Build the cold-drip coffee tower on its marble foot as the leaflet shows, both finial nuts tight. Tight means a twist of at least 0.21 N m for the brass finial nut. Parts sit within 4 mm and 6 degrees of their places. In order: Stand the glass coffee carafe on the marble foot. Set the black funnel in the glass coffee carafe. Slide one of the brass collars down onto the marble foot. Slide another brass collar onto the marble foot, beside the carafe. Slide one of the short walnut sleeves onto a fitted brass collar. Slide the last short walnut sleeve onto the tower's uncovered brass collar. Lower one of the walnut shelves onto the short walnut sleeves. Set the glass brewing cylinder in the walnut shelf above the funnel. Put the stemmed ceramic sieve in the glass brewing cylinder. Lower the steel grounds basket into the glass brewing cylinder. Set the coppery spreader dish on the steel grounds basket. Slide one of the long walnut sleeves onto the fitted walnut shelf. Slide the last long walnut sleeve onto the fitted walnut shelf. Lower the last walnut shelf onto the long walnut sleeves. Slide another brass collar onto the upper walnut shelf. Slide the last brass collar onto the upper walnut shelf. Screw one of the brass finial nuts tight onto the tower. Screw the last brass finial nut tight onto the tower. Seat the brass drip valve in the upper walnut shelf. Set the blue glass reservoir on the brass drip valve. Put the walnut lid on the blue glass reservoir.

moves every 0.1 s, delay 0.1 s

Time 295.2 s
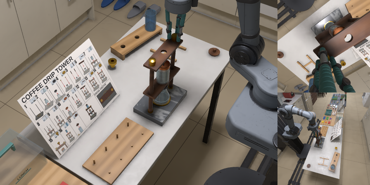C548 R538762559500600500452500412032e589677530

R500500499
hold
hold
hold
R500500500500477500500
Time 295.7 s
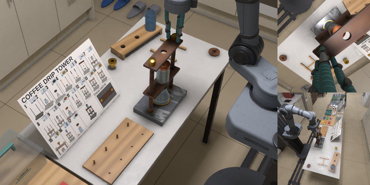C548 R538762559501600500449500414035e588677530

R501500500500454501500
R501500500500445501500
R500500500500445500500
R499500500500446500500
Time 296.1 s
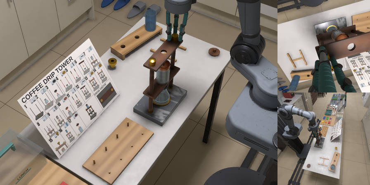C548 R538762559500600500501500400035e589677531

R499500500500446500500
R501500500500445501500
R501500500499445501500e505502507
R500499500500446500500
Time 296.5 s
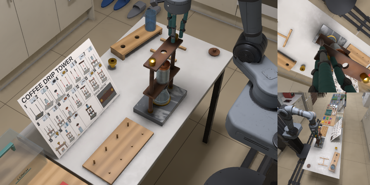C548 R538762559500600500574500433035e590678533

R500500500500446500500
R499500499499446500500
R500500499499446501500
R501500500500445501500
